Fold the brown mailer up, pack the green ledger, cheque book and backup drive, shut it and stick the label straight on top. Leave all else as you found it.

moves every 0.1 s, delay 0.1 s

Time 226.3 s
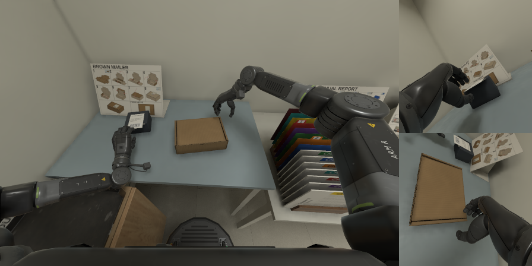C549 R532612379512599494410514541052t515513624i521580625m504580625r488581622l473583609e589554309 L418625355485547587508588454032t515477625i521430626m504430626r487430622l473427609e374581262 E500549

hold
L500501511500499500500t500497499i500503499m500502499r500502500l500503500e504501509
Re499496501 L499503522t501493499i500505499m500503499r500504500l500504500e508503515
L498503524t500499500i500501500m500501500r500503500
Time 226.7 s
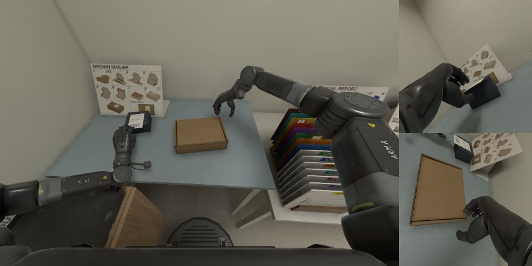C549 R532612380512599494410514541052t515513624i521580625m504580625r488581622l473583609e589554310 L418625359485547587508588454029t515475624i521432625m504431625r487431622l473428609e375581264 E500549

L498501518t500496500i500502500m500501500r500503500l500504500
L498499515t500500501m500502500r500502500l500502500
L498498513t500499500i500501500m500501500
L499499508t500494498i500504499m500503499
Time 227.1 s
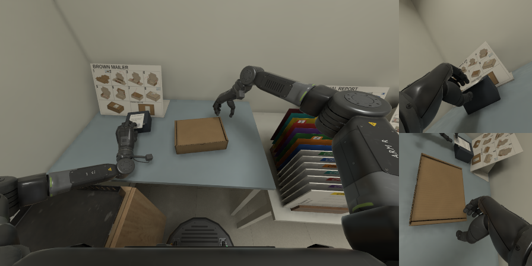C549 R532612379512599494410514541052t515513624i521580625m504580625r488581622l473583609e589553309 L416626367484547587509588454024t515472624i521434625m504433625r488434622l473432609e377583268 E500549

L500499502t500499500i500499500m499500500
Lt500495499i500502500m500501500
Lt500502501i500500501m500501501r500502500l500502500
Lt500501500i500499500m501500500r500503500l500503500
Lt500496499i500502499m500502499
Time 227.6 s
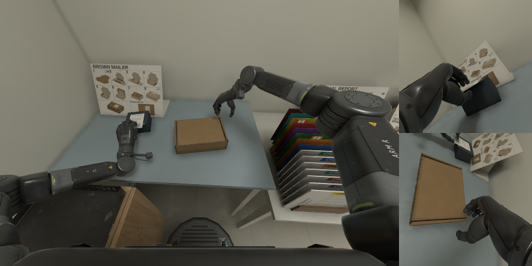C549 R532612379512599494410514541052t515513624i521580625m504580625r488581622l473583609e589553309 L416626368484547587509588454019t515469624i521436625m504434625r488436622l473433609e378583269 E500549

Lt500501500i500501500m500501500r500501500
Lt500496500i500503500m500502500
Lt501493498i500505499m500502499
Lt501488497i500507498m500503499
Lt500502500i500499500m500499500
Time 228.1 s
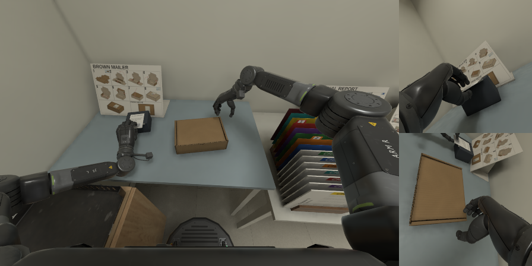C549 R532612379512599494410514541052t515513624i521580625m504580625r488581622l473583609e589553309 L416626368484547587509588454016t515467624i521437625m504436625r488437622l473435609e378583269 E500549

Lt499502501i500499501m500500501r500503500l499503500
Lt499507503i500497502r500502500l499502500
Lt499502502i500501501m500504501r500502500l500502500
Lt500501500i500501500m500501500
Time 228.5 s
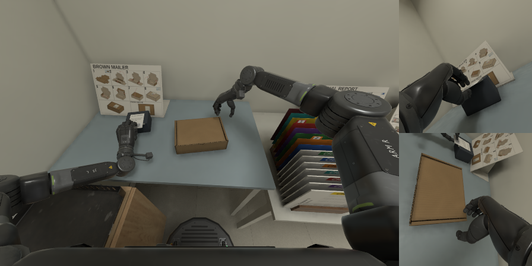C549 R532612379512599494410514541052t515513624i521580625m504580625r488581622l473583609e589553309 L416626368484547587509588454012t515465623i521439625m504437625r488439622l472437609e378583269 E500549

Lt501492498i500505499m500503499r500503500l500503500
Lt500497500i500503500m500504500l500503500
Lt500498500i500502500m500501500
Lt500495499i500503499m500502500
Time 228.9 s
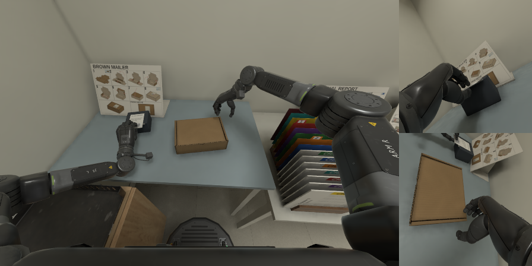C549 R532612379512599494410514541052t515513624i521580625m504580625r488581622l473583609e589553309 L416626368484547587509588454005t516461623i521443625m504440625r488442622l472439609e378583269 E500549

Lt500498501i500503500m500504500r500503500l500503500
Li500504500r500505500l500505500
Lt500504501i500498500m500504500r500505500
Lm500505500r500504500l500504500
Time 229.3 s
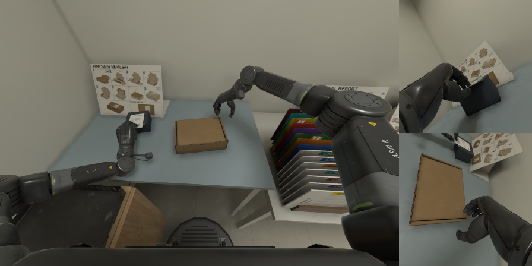C549 R532612379512599494410514541052t515513624i521580625m504580625r488581622l473583609e589553309 L416626368484547587509588454002t515461625i521445625m504444625r488445622l473443609e378583269 E500549

Lt500495499i500502500m500501500r500504500l500504500
Lt500489497i500506499m500501499
Lt501483495i499509498m500502498r500502499
Lt502484494i499507497m500504497r501504498
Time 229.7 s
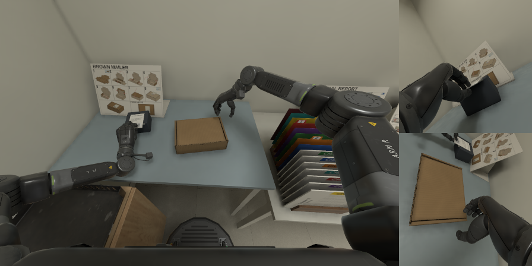C549 R532612379512599494410514541052t515513624i521580625m504580625r488581622l473583609e589553309 L416626368484547587508588454001t515462625i521445625m504445626r487448622l473448609e378583269 E500549

Lr501505498
Lt502487495i500507497
hold
hold
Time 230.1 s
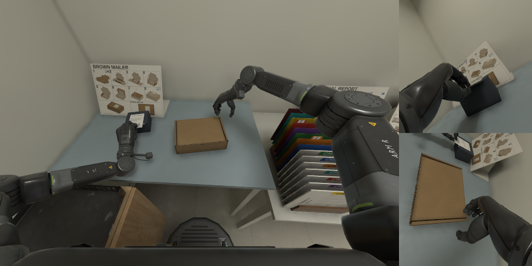C549 R532612380512599494410514541052t515513624i521580625m504580625r488581622l473583609e589553309 L416626368484547587508588454000t515459624i521446625m504446625r487448622l473448609e378583269 E500549

L501493497
L501487495r501505498
L502483493
L502481492t501488496m500502500
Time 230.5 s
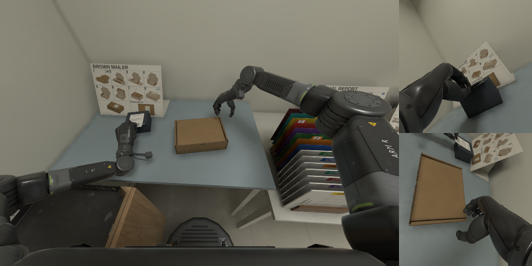C549 R532612379512599494410514541052t515513624i521580625m504580625r488581622l473583609e589553309 L416624367484547587508588453000t515458624i521447625m504447624r488450622l473448609e377582268 E500549

L503478490r500501499
L503475489i499507497m500503499
L503473488r500499500e492486493
L503471488e492484493
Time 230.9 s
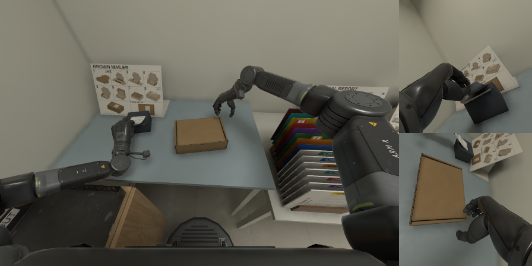C549 R532612379512599495410514541052t515513624i521580625m504580625r488581622l473583609e589553309 L417617364484547587509588453000t515457624i521446625m504446625r488453620l473448609e374578265 E500549

L502468488
L504465488
L515470491
L529478494
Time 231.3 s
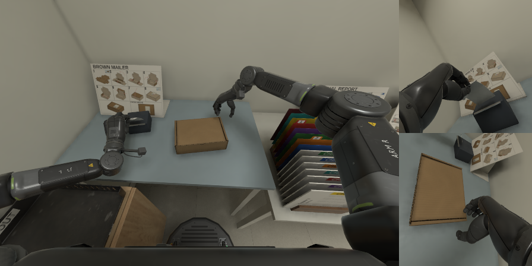C549 R532612379512599494410514541052t515513624i521580625m504580625r488581622l473583609e589553309 L418603359484547587509588453000t515457624i521446625m504446625r488452620l473448609e370571261 E500549

L543489498
L552495500500501500500e522519534
L556499501e527522537
L555498500500501500500e531522536
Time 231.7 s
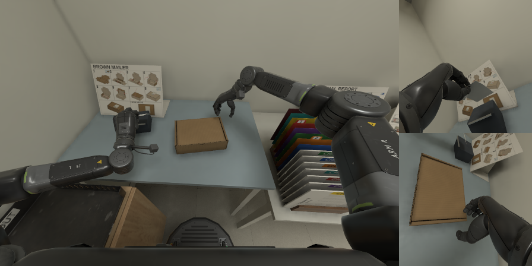C549 R532612380512599494410514541052t515513624i521580625m504580625r488581622l473583609e589553310 L431598358485547587509588453000t515457624i521446625m504446625r488452620l473448609e375576270 E500549

L555499499500501500500e535522535
L555498500501501500500e539521534
L556499500e542520532
L556498500500502500500e545517529
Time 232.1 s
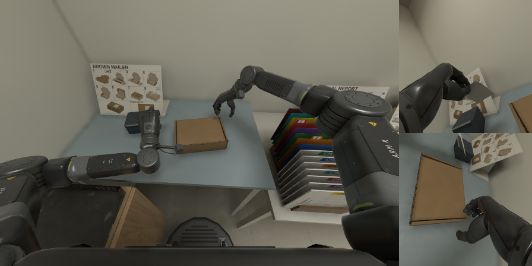C549 R532612379512599494410514541052t515513624i521580625m504580625r488581622l473583609e589553309 L457597359486547587508588453000t515457624i521446625m504446625r488452620l473448609e390585284 E500549

L555498500e546515526
L555498500e548514523
L555499500500501500500e550512520
L555499500500502500500e551510517
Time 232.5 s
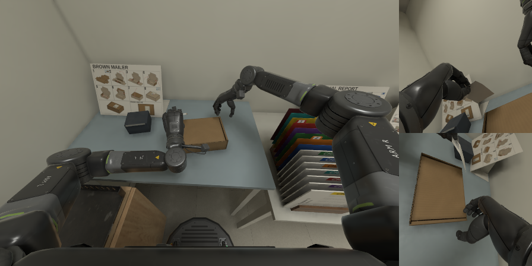C549 R532612379512599494410514541052t515513624i521580625m504580625r488581622l473583609e589553309 L477597359487547587507588453000t515457624i521446625m504446625r488452620l473448609e409592296 E500549

L554498500e551508514
L551498500e549505510
L533498499
hold
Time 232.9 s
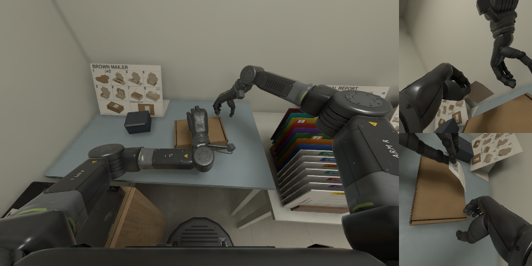C549 R532612379512599494410513541052t515513624i521580625m504580625r488581622l473583609e589553309 L503597360488547587506588453000t515457624i521446625m504446625r488452620l473448609e430595302 E500549

hold
hold
hold
hold
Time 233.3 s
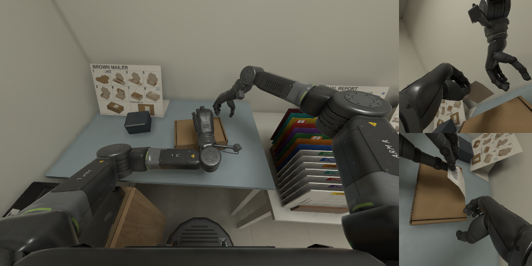C549 R531612379512599494410513541052t515513624i521580625m504580625r488581622l473583609e589553309 L505597360489548587506588453000t515457624i521446625m504446625r488452620l473448609e433596302 E500549

R499499499 L503510499500498500500
L505521499501495500500
R497499498 L505523498501495500500
R497499498 L503519499500496500500
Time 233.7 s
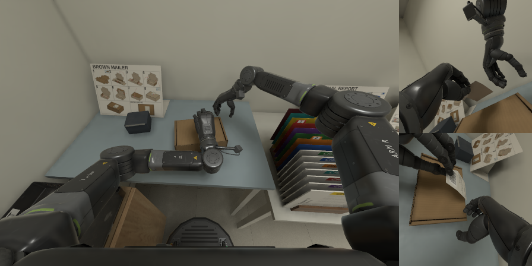C549 R531612379512599494410513541052t515513624i521580625m504580625r488581622l473583609e589553309 L507602360486547587508588453000t515457624i521446625m504446625r488452620l473448609e436598301 E500549

R497499498 L501514499e507504498
R497499498 L499511498t500490496i500508497r500499500
R497499499 L499509496499500500500
R496499499 L500509492497500499500
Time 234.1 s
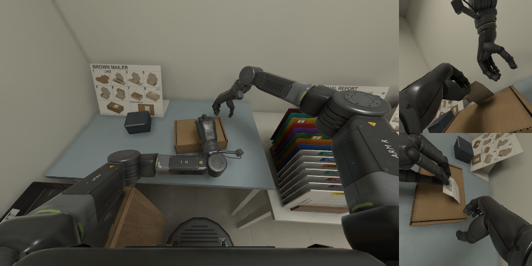C549 R530612379512599494410513541052t515513624i521580625m504580625r488581622l473583609e588553309 L507608360483547587509588454000t515457624i521446625m504446625r488451620l473448609e439601299 E500549

L501509491496500499500
R497499498 L501510491496500499500
R497499498 L500511493496500499500
R497500498 L500511494495500499500
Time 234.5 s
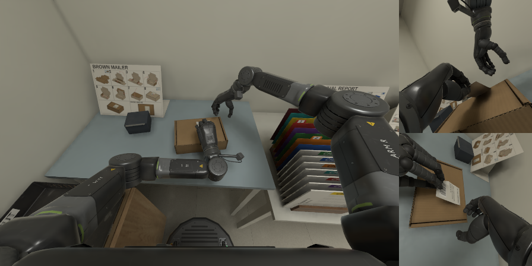C549 R530612379512599494410513541052t515513624i521580625m504580625r488581622l473583609e588553310 L508612357483551584510586450000t515457624i522447625m504446625r488451620l473448609e440603297 E500549

R497500498 L500511494495500499500
R494500498 L500510494496500499500
R476506494 L500506496
R459512490 L499502498
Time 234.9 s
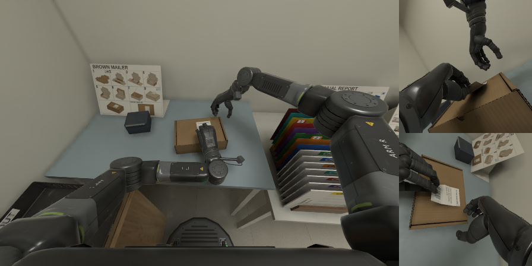C549 R528613379512599494410513541052t515513624i521580625m504580625r488581622l473583609e587553310 L508618355484557580511582444000t515457624i522447625m504446625r488451620l473448609e440606295 E500549

R456516489
R466516492
R482516495e488505504
R494515498 Le501497503
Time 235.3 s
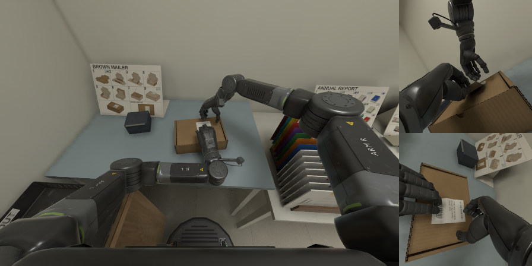C549 R514618375512599494410514541052t515513624i521580625m504580625r488581622l473583609e580556313 L508619354484558580512582444000t515457624i522447625m504446625r488451620l473448609e440606295 E500549

R500509499
hold
hold
hold
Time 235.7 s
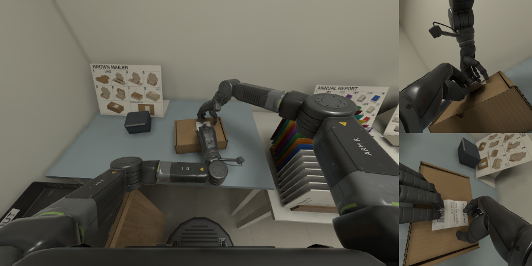C549 R511623375512599495410513541051t515513624i521580625m504580625r488581622l473583609e578557313 L508619354484558580512582444000t515458624i522447625m504446625r488451620l473448609e440605296 E500549

Ri501501500 Lt500492497i499506498m501502499r500499500
Lt500497499i500502499m500501500r500499500
Lt500501500i500499500m500499500l500499500
R500502498i500502501m499501501 Lt500501500i500498500r500499500l500498500
